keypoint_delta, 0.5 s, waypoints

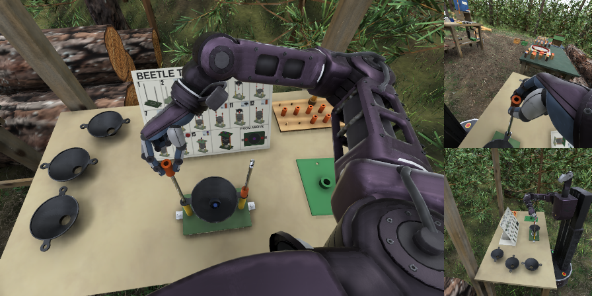R -98 323 170, 4 86 -51, -99 -3 -12, 11, tips 12 26 104, 20 48 105, 5 50 105, -8 36 47, -18 35 43. Base. Camera 631, 0 84 55, 100 0 0

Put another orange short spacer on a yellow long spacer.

R501518500488501499510501501t500511497i499495498m500495498r500500500l500500500 B500500500
